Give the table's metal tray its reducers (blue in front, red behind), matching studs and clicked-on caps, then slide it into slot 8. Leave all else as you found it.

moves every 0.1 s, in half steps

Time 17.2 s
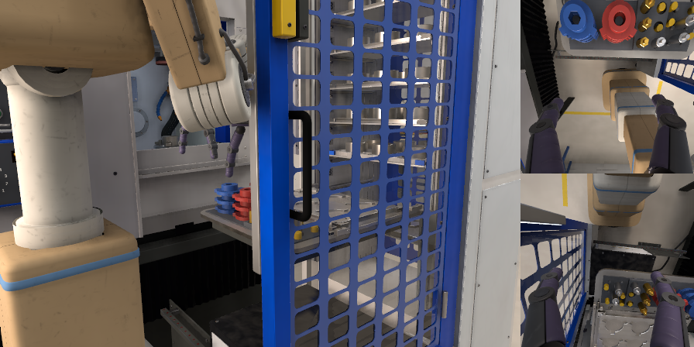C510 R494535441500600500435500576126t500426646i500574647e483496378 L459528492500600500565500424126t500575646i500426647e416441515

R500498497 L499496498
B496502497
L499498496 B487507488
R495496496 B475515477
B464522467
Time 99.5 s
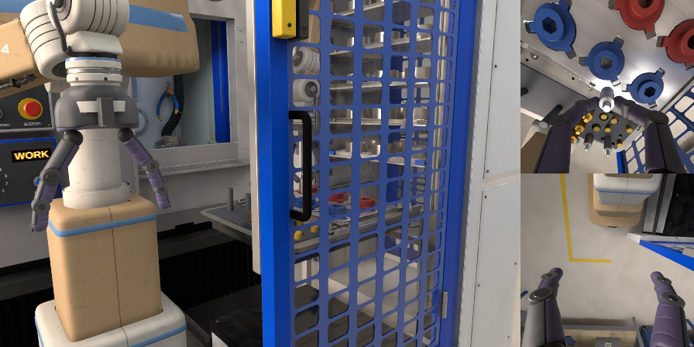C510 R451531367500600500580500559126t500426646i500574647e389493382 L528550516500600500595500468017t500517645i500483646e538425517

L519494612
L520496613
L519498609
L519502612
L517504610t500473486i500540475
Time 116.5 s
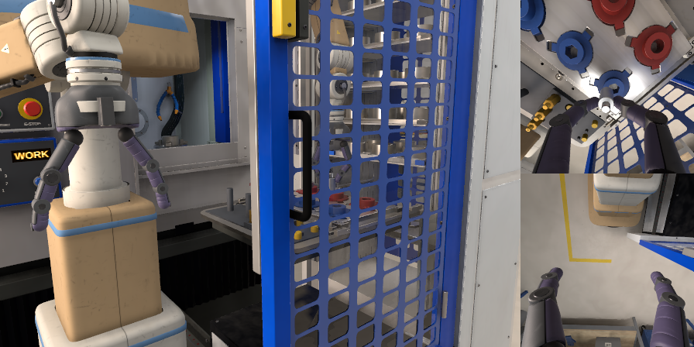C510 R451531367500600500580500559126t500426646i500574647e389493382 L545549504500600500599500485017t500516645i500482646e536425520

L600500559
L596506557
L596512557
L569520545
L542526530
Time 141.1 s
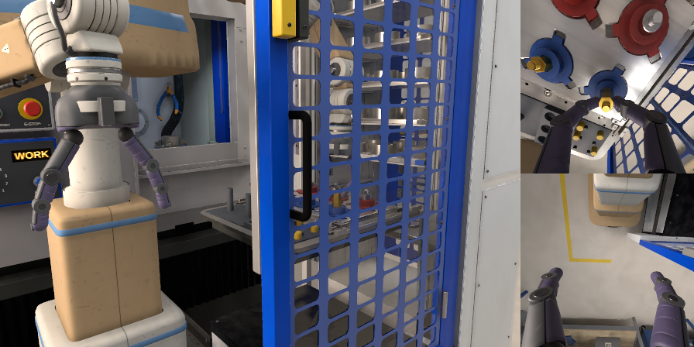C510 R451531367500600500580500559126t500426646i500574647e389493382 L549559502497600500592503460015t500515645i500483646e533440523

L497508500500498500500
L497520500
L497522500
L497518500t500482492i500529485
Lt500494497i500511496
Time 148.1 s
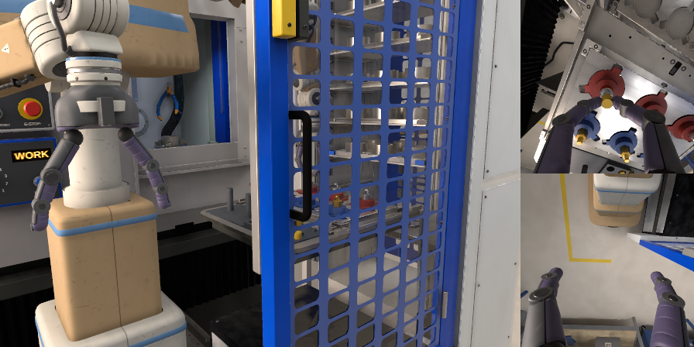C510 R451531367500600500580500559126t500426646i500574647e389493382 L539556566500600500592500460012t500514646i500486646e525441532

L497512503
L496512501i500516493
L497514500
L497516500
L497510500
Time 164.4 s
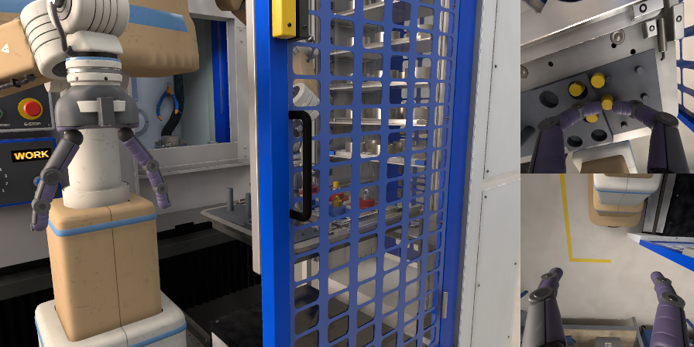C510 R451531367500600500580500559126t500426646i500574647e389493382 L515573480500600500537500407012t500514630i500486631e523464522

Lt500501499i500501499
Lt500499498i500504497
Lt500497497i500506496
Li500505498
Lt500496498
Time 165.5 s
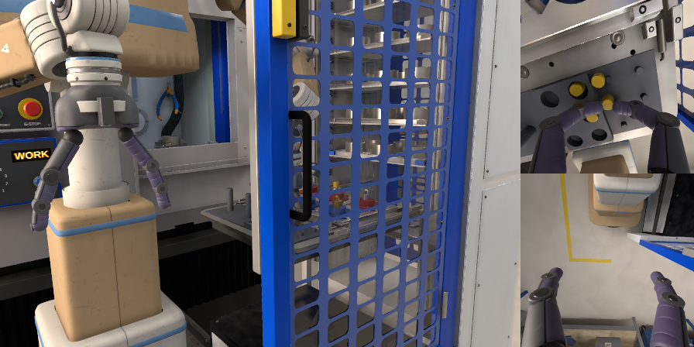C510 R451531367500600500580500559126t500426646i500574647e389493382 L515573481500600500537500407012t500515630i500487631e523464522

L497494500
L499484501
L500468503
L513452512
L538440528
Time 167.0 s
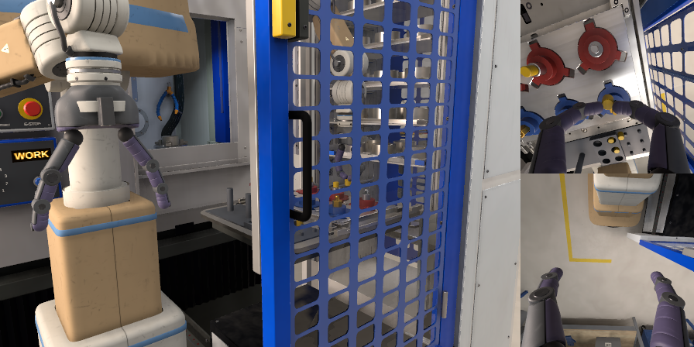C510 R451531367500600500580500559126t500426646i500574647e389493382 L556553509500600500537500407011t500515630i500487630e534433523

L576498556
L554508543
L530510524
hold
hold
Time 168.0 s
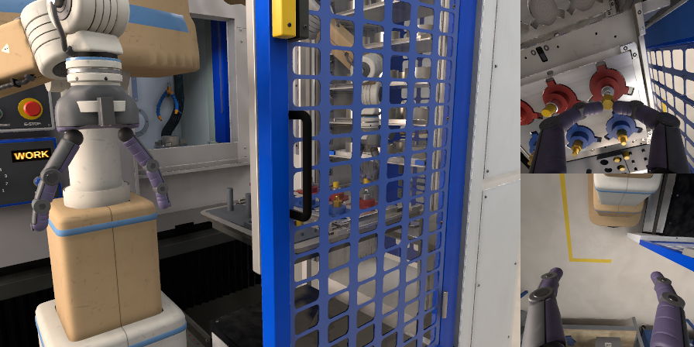C510 R451531367500600500580500559126t500426646i500574647e389493382 L572554519500600500537500407011t500515630i500487631e533443522

hold
hold
L497506503
L496514501500500503500
L494518500t500496499i500507496
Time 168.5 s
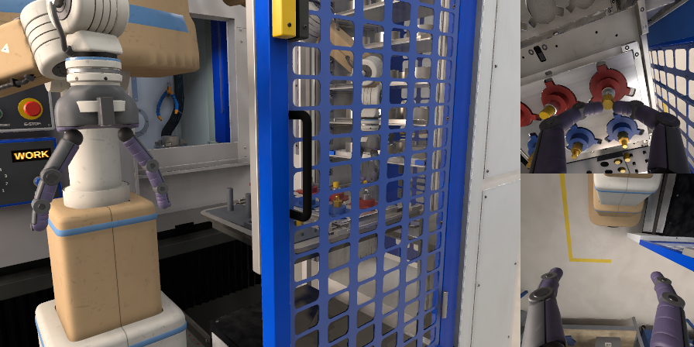C510 R451531367500600500580500559126t500426646i500574647e389493382 L572557520499600500537500407011t500515630i500487631e532446522

L496512498
L494512500
L494512500
L496514501
L496514501
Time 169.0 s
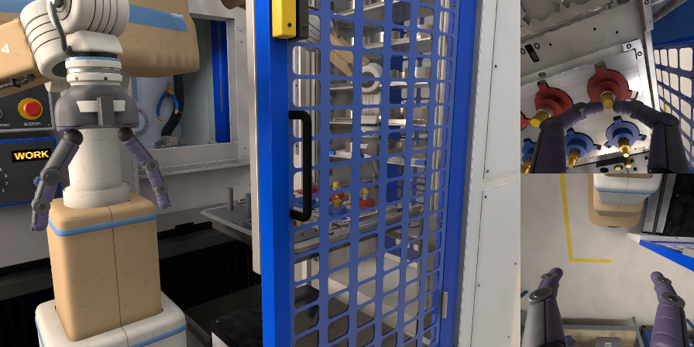C510 R451531367500600500580500559126t500426646i500574647e389493382 L572561519499600500537500407011t500515631i500487630e532452519

hold
hold
L494490502
L494480500
L494480500
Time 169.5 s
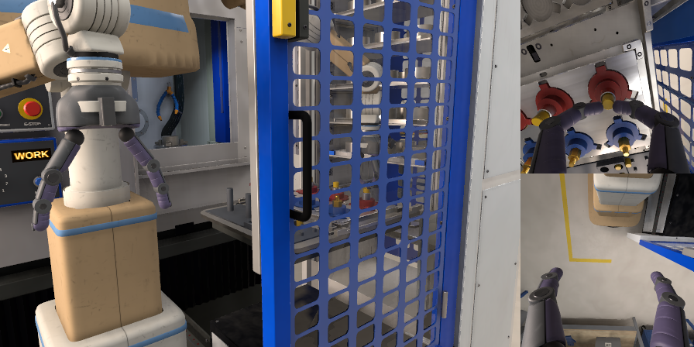C510 R452531367500600500580500559126t500426646i500574647e389493382 L572560520499600500537501407011t500515631i500487630e532451519

hold
L494492500
Lt500496497i500505498
Lt500497498i500502500
Lt500507501i500489503
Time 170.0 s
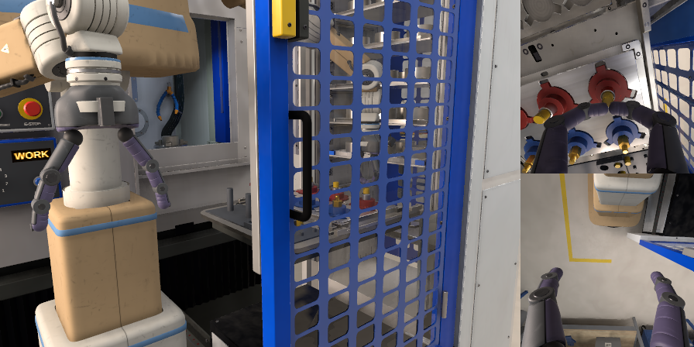C510 R451531367500600500580500559126t500426646i500574647e389493382 L572559519499600500537501407000t500510628i500494627e532450520

Lt500510502i500486503
Lt500509502
hold
hold
hold
hold
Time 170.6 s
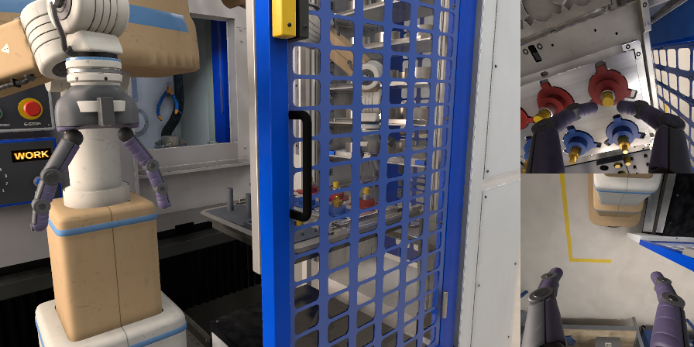C510 R451531367500600500580500559126t500426646i500574647e389493382 L572559519499600500537501407024t500521630i500480630e532450520

L494500500
L494504500
L494506500
L497504500
hold
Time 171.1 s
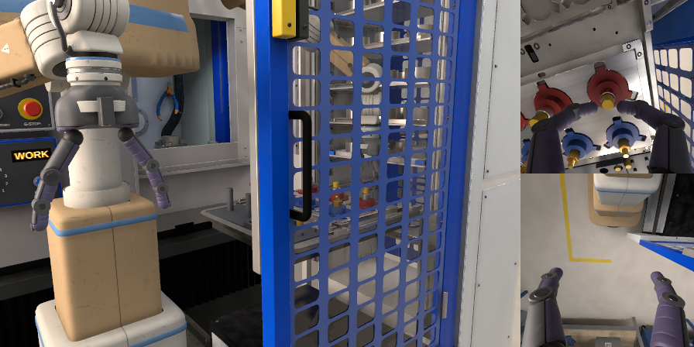C510 R451531367500600500580500559126t500426646i500574647e389493382 L572561519499600500537501407024t500521630i500480630e532452519

hold
hold
Lt500494500i500505500
hold
Lt500495500i500505500
Lt500497500i500505500
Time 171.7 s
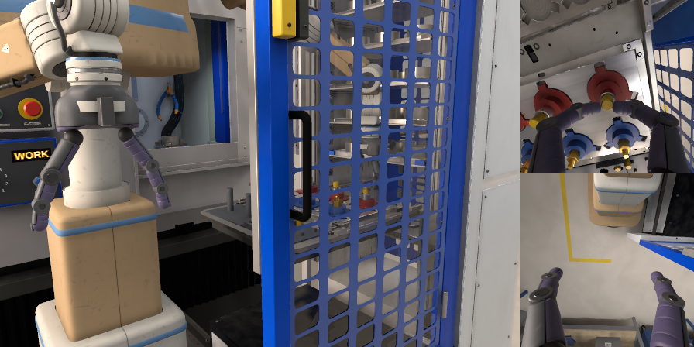C510 R451531367500600500580500559126t500426646i500574647e389493382 L572561519499600500537501407014t500515630i500485630e532452519

Lt500498500i500505500
Lt500502500i500502500
L493496501t500500498i500502498
Lt500498498i500505497
L494498500t500496498i500506497
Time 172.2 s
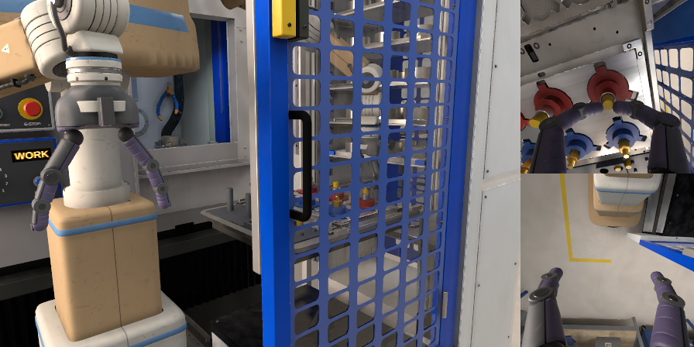C510 R451531367500600500580500559126t500426646i500574647e389493382 L572561519499600500537501407012t500515630i500487630e532452519

L494500500
L494502500
hold
L494500500
L494494500
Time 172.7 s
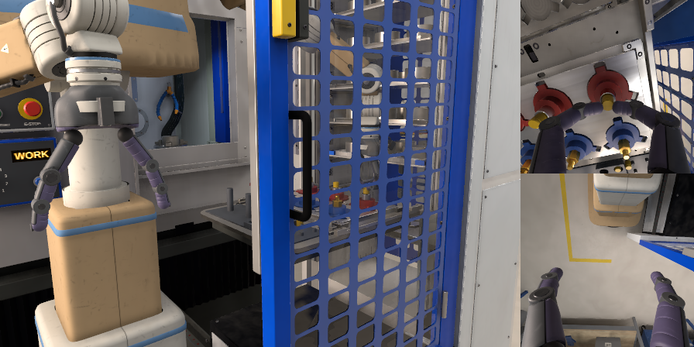C510 R451531367500600500580500559126t500426646i500574647e389493382 L572561519499600500537501407011t500515629i500487630e532453518

L494492500
L496492501
L496492501
L494490500
L494488500
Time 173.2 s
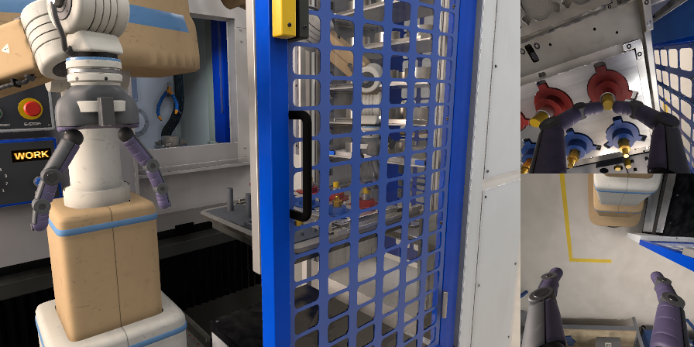C510 R451531367500600500580500559126t500426646i500574647e389493382 L572561519499600500537501407011t500515630i500487630e532452519

L494488500
L496490501
hold
hold
L494498500t500495498i500508496
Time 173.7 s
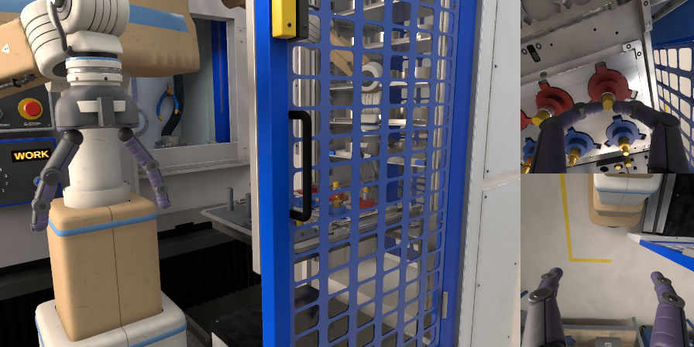C510 R451531367500600500580500559126t500426646i500574647e389493382 L572560519499600500537501407011t500515630i500487631e532451520

L494502500i500507496
Lt500498499i500503499
Lt500501500i500499500
Lt500504500i500497500
Lt500505500i500495500
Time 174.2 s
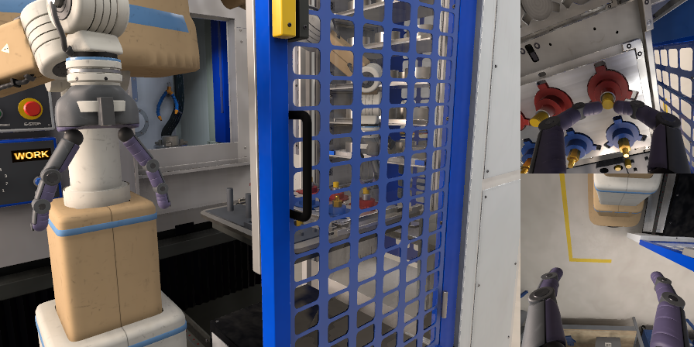C510 R451531367500600500580500559126t500426646i500574647e389493382 L572561519499600500537501407015t500517630i500485631e532452519

Lt500503500
hold
hold
L494494500t500502500i500497500
L488482495500496500500
L475470490501490499500
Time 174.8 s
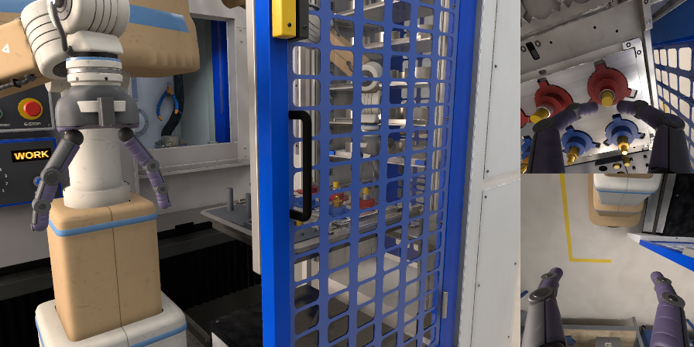C510 R451531367500600500580500559126t500426646i500574647e389493382 L571560519499600500538501407024t500521630i500480631e532450520

L446470475501476499500
L419480457499464499500
L399490446497456500500
L396496443499452501500
L398502446499454501500
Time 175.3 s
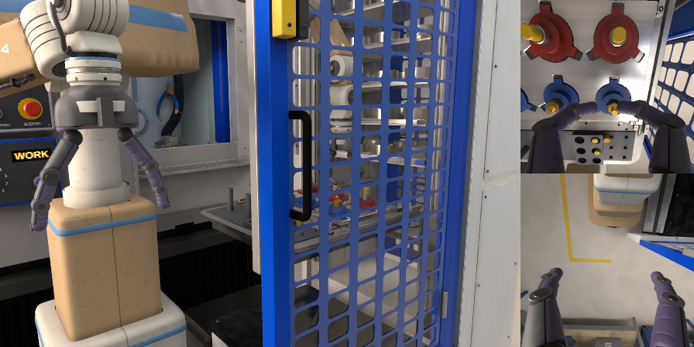C510 R451531367500600500580500559126t500426646i500574647e389493382 L550556507500600501567501426025t500521630i500479631e533435523

L401506446499454501500
L398508446500454500500
L400512447500454500500
L400514447499454499500e472558520
L403518447499454499500
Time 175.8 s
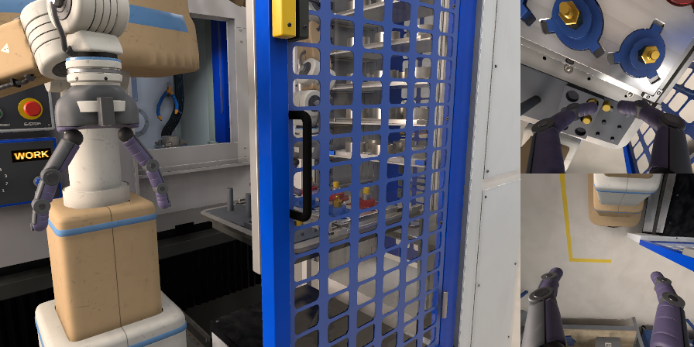C510 R451531367500600500580500559126t500426646i500574647e389493382 L525560494500600500591500459025t500521630i500479631e530442526

L402524450500454500500
L412528449500456500500
L430534460500464500500
L455534476500474500500
L478522490
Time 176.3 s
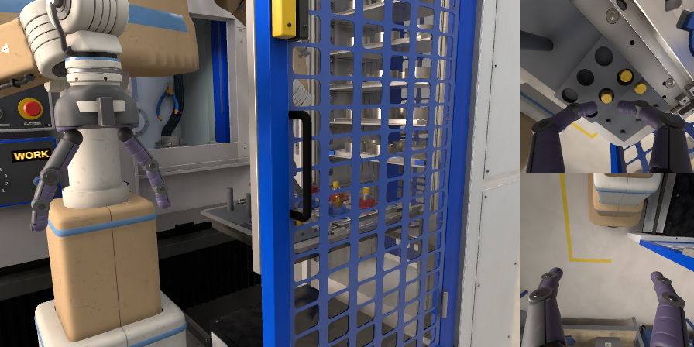C510 R451531367500600500580500559126t500426646i500574647e389493382 L508568484500600500599500489025t500521630i500479631e519462528

L490506498500496500500
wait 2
L497498500
hold
L497502500
L499512501
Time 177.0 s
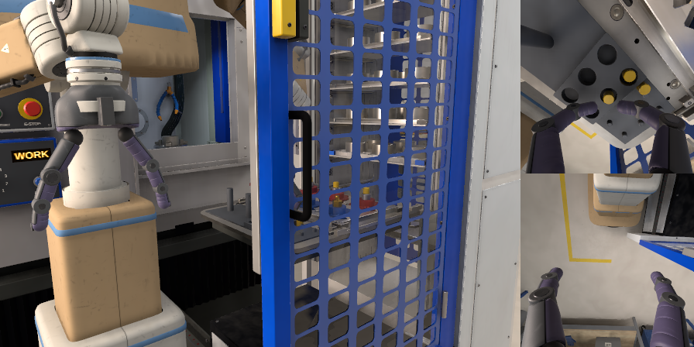C510 R451531367500600500580500559126t500426646i500574647e389493382 L508569484500600500599500489025t500521630i500479631e518463528

L499518501
L499518501
L497512500
hold
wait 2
Lt500494500i500506500
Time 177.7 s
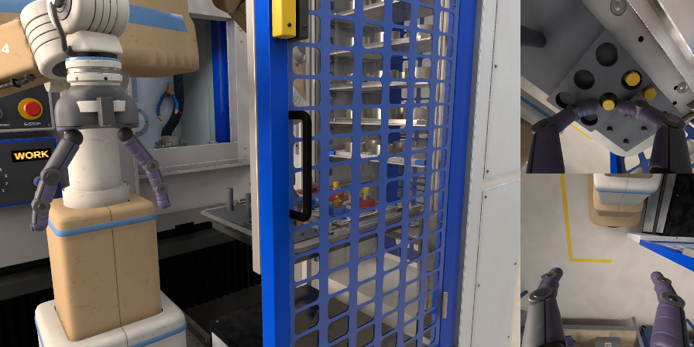C510 R451531367500600500580500559126t500426646i500574647e389493382 L508573484500600500599500489025t500521630i500479631e516466527

hold
Lt500495500i500506500
Lt500497500i500506500
Lt500498500i500505500
Lt500500499i500501499
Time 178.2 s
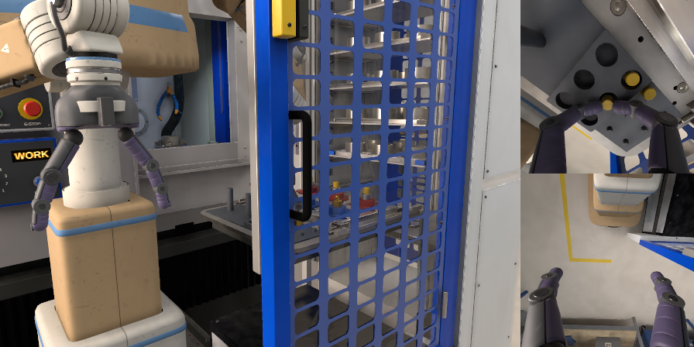C510 R451531367500600500580500559126t500426646i500574647e389493382 L508573484500600500599500489012t500515631i500487632e516466527

Lt500500498i500504497
Lt500498497i500506496
Lt500497498
Lt500496498i500506497
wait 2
L497496500
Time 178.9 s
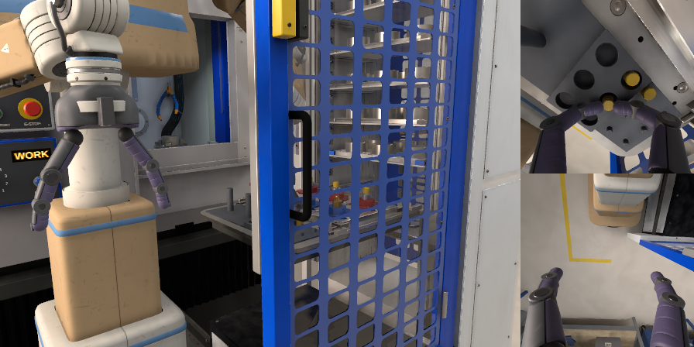C510 R451531367500600500580500559126t500426646i500574647e389493382 L508573484500600500599500489012t500516630i500488630e516466527

L497494500
hold
L499494501
L499484501
L499470501
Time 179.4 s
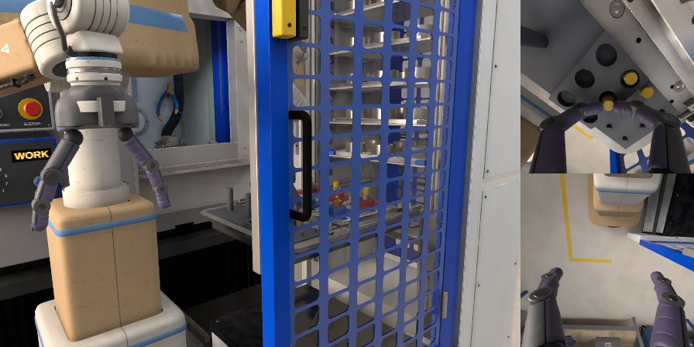C510 R451531367500600500580500559126t500426646i500574647e389493382 L508571484500600500599500489012t500516630i500488630e517465528

L499456514
L501442537
L502440562
L502448584
L504460598
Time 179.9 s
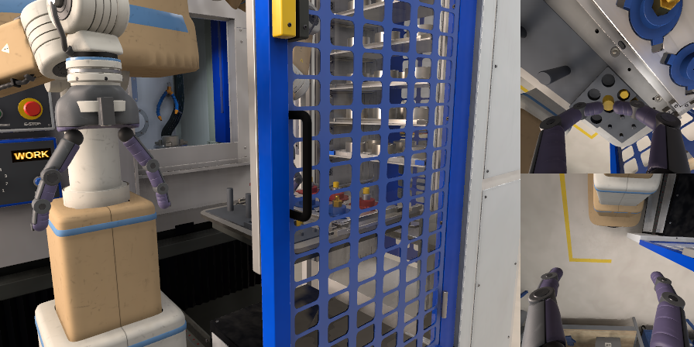C510 R451531367500600500580500559126t500426646i500574647e389493382 L509558498500600501599500490012t500516630i500488630e526446530

L505468600
L507474601
L508478605e524458479
L508482608e510474494
L508484605e500488506
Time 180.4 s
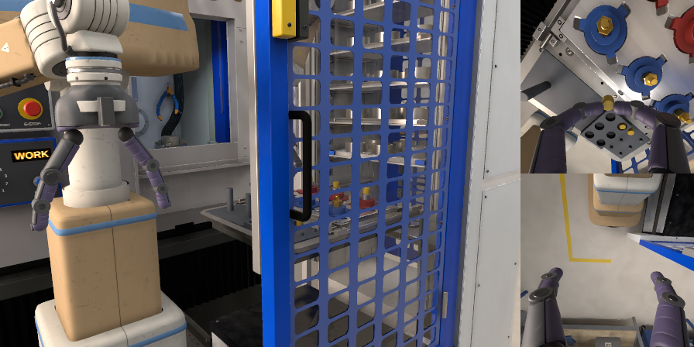C510 R451531367500600500580500559126t500426646i500574647e389492383 L511553525499600500599501489011t500516630i500488630e533431524

L508490608
L506494604
L503502591
L501508568
L500510543
